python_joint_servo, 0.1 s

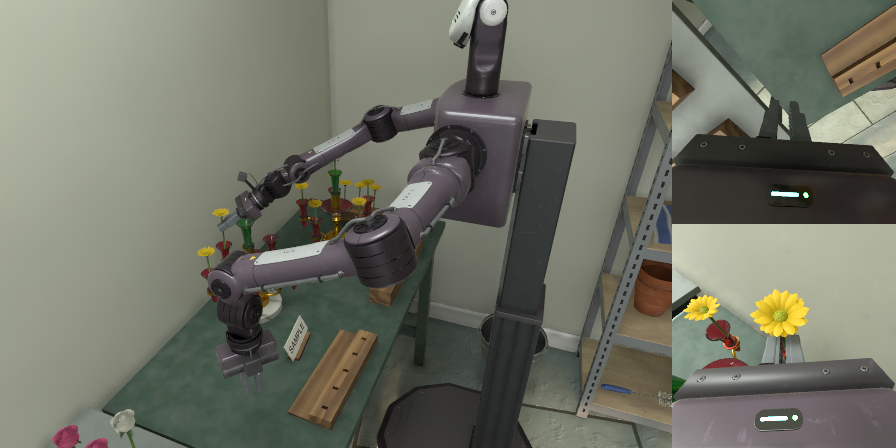R joints 74 6 -103 47 -9 -2 -91, 748 92 248, 64 57 -51, 66 -75 0, 5. L joints 80 87 -102 88 -68 0 -130, 376 542 190, 0 0 -100, -66 -75 0, 12. Torso joints 853. Base. Camera -72 1105 984, 35 -79 -51, -92 -39 -3
right.servo_j([1.285, 0.111, -1.805, 0.823, -0.150, -0.031, -1.590])
right.gripper.move(0.005)
left.servo_j([1.397, 1.512, -1.777, 1.531, -1.189, 0.002, -2.269])
left.gripper.move(0.012)
torso.move(0.853)
base.move(0.000, 0.000, 0.000)

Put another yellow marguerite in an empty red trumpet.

right.servo_j([1.240, 0.074, -1.817, 0.745, -0.115, -0.002, -1.608])
right.gripper.move(0.007)
